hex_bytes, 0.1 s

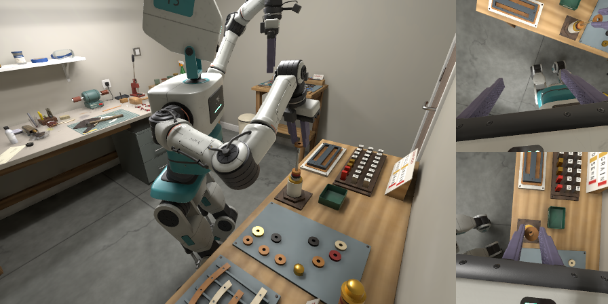R 225 363 700, 26 93 27, 73 0 -68, 31. L 165 165 980, 0 100 0, -22 0 -98, 128. Base. Camera 604, -3 49 87, 100 5 0

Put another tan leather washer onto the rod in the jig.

7F07FC839800800800FF8800800800800800800000800800800
